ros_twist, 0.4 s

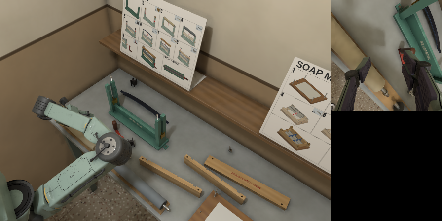R 549 332 926, 52 11 -84, 82 -33 46, 58. Base. Camera 440 -553 1911, 34 57 -75, 84 -54 -2

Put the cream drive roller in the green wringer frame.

twist: {linear: {x: -0.089, y: 0.105, z: 0.039}, angular: {x: -0.54, y: 0.17, z: 1.00}}
gripper: {position: 0.058}
cmd_vel: {linear: {x: 0.000, y: 0.000}, angular: {z: 0.000}}
